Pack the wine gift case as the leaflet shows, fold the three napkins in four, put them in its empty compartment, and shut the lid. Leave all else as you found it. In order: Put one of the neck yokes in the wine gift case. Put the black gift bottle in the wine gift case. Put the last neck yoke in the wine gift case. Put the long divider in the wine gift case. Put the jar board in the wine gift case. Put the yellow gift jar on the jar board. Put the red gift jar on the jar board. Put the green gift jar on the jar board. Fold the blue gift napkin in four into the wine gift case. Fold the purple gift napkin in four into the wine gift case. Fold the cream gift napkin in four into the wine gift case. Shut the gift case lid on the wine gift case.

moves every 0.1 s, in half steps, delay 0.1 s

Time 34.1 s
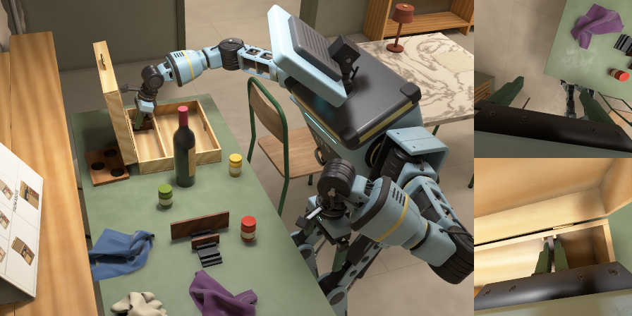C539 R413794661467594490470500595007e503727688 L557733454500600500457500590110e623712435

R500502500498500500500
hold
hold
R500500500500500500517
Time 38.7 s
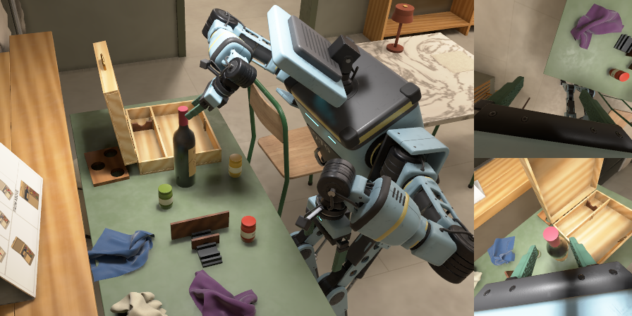C539 R471725589431571516522500598063e492686656 L557732454500600500457500590110e624711435

hold
R494506502500500500497
R486514504500500500490
R478524504
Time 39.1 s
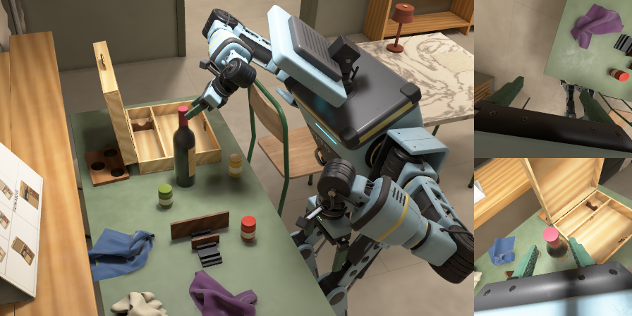C539 R469727590431571515522500598053e492688657 L557732454500600500457500590110e624711435

R474530506500500500493
R472530506
R472528506
R480522504
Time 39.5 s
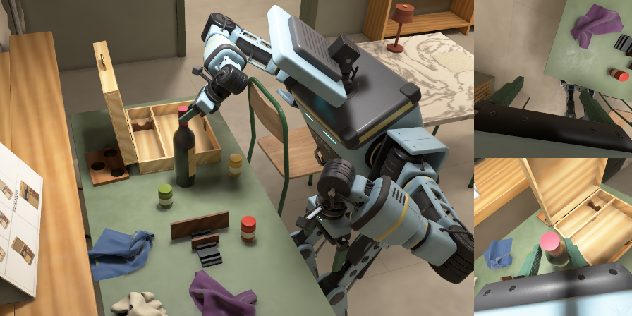C539 R463733591431571515522500598046e490692659 L557732454500600500457500590110e624711435

R488514502
R494506502
R498502500500500500497
R500500500
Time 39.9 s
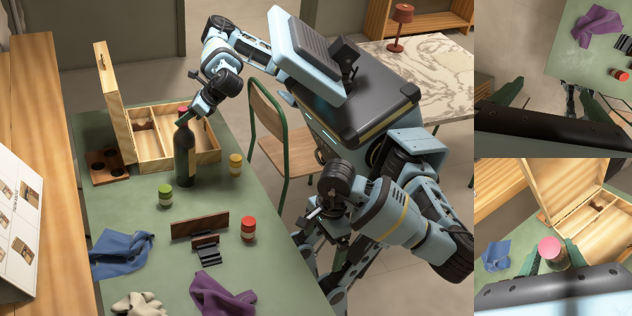C539 R461735591431571515522500598043e490694659 L557732454500600500457500590110e624711435

R500500500500500500460
R500500500500500500460
R500500500500500500471
hold
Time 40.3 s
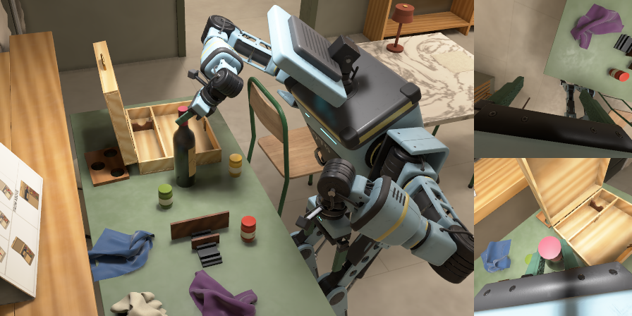C539 R461735591431571515522500598029e490694659 L557732454500600500457500590110e624711435

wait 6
R500486500
R500472500
R500450500e510474500
R504436498e512468500
R506424496e512470500
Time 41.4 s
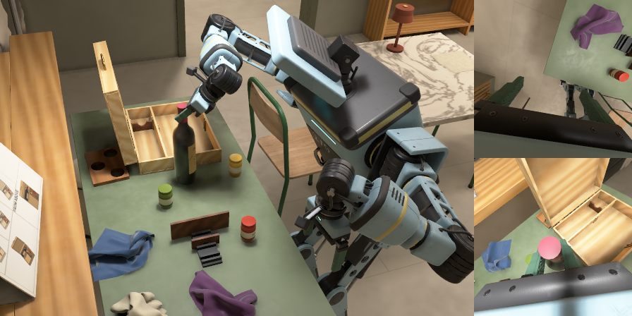C539 R461729591432571516522499598029e492690659 L556732454500600500457500590110e624711435

R502428498498500504500e512472500
R492442506498504504500e510480502
R482458514500510504500e506488502
R472478524502516502500e502496500
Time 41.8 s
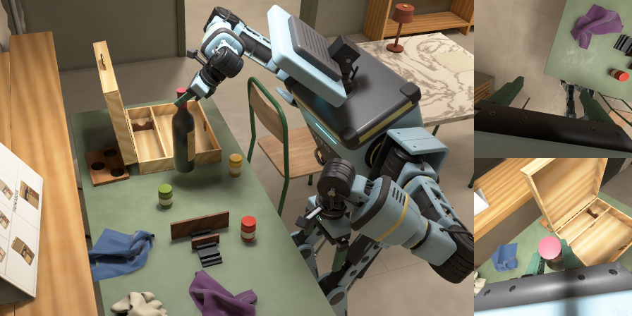C539 R460717592431571517524500597029e493686659 L557733454500600500457500590110e624712435

R464488530500520502500e502500504
R460494534498522502500e500504506
R460492534500522500500e500502504
R462494532500522500500e498504500
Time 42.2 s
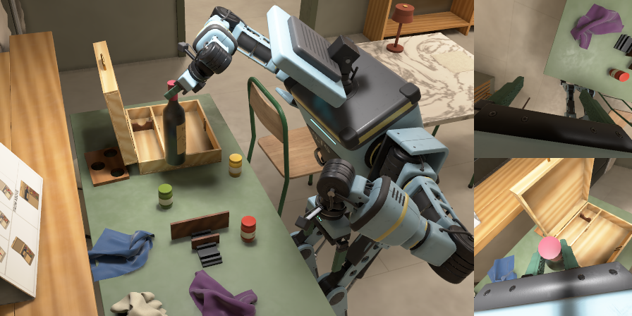C539 R451715599434570527539500592029e493686660 L557732454500600500457500590110e624711435

R462494532500522500500e498504498
R460492530500522502500e498502498
R462492532500522502500e498500496
R462494532500522500500e496502492
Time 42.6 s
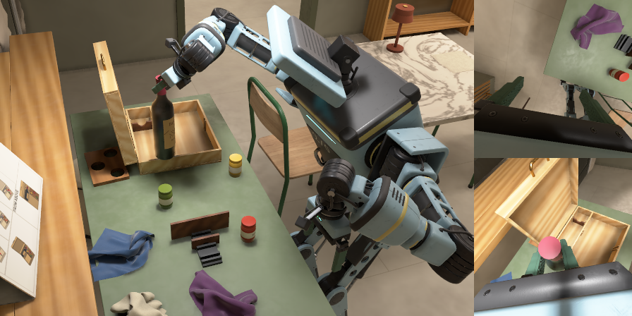C539 R442715607440570538554500584029e493688660 L557732454500600500457500590110e624711435

R462494530500522500500e496502492
R468494526500518502500e496500490
R474492522500516502500e498498492
R482492516500512500500e498500492
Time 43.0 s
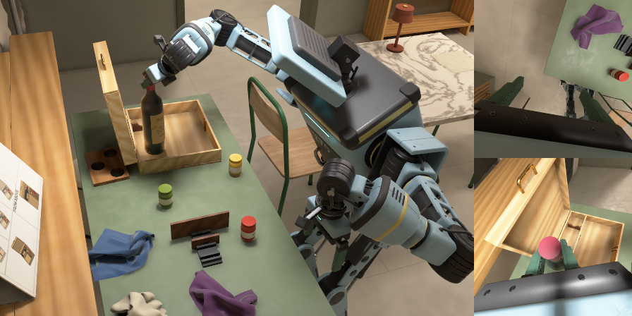C539 R434715613446570547566501575029e492688658 L556733454500600500457500590110e624711435

R488492510500508500500e498500494
R494494504e500498498
Re500498498
hold
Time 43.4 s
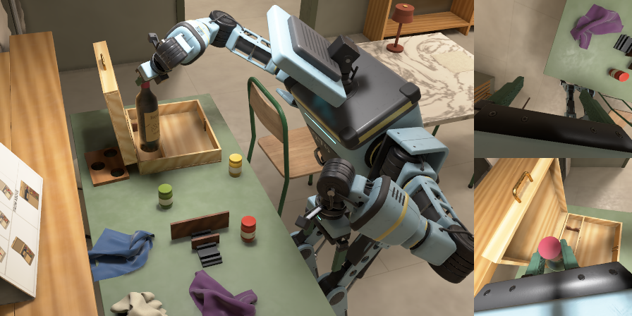C539 R431715616449571549570501572029e491689657 L556732454500600500457500590110e624711435

hold
hold
R504492498
R506490498
hold
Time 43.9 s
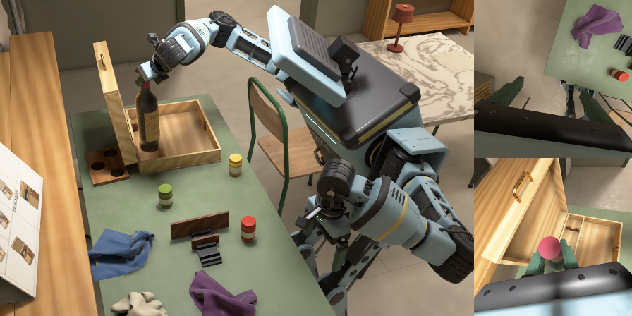C539 R431715616449571549570500572029e491689657 L557732454500600500457500590110e624711435

hold
hold
R504502498
R506514498
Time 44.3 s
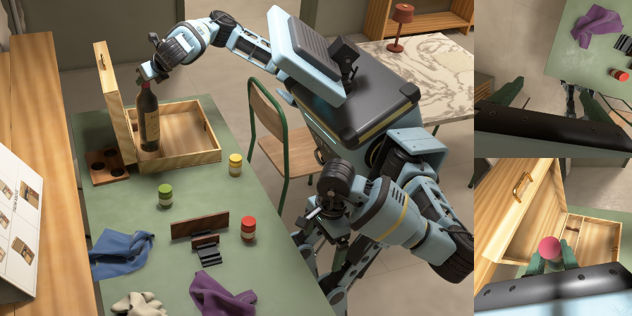C539 R431715615449571549570500572029e491689657 L557732454500600500457500590110e624711435

R506526498
R504532498500502500500e496512502
R504536498e496512502
R504536498e496512502
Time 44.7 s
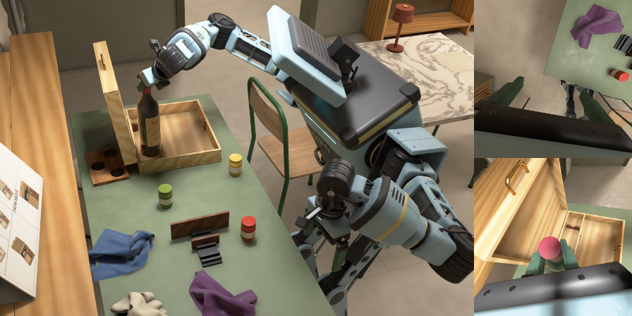C539 R432723615449571549570501571029e490692658 L557732454500600500457500590110e624711435

R504532500e496512502
R504528500e498508502
R504518498
R502510498
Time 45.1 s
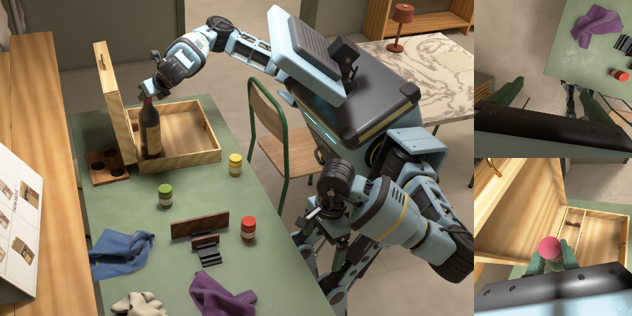C539 R432731615449571549570501571029e490695659 L557733454500600500457500590110e624711435

R502502504498500500500
R500496512496502500500
R496492522492504498500
R492490532490504498500
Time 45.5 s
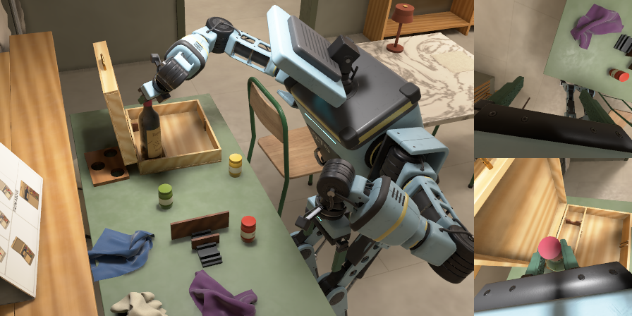C539 R431733617450572548571502570029e490696662 L557732454500600500457500590110e624711435

R490492540486504498500
R488492546484504498500
R488494550484506500500
R486496550488506502500
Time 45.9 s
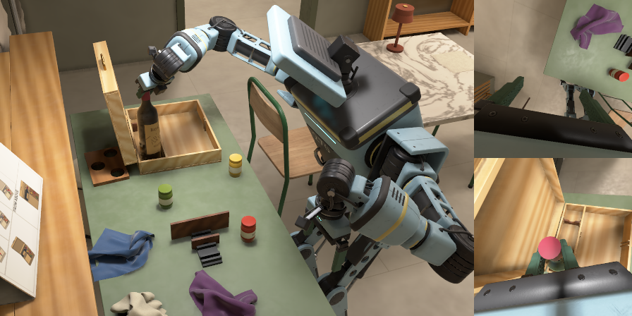C539 R428733627454579541573508568029e494699671 L557732454500600500457500590110e624711435

R486498548488506502500e516508532
R486504548488508500500e518508532
R484508550490508502500e516512530
R484512550490508504500e516516530
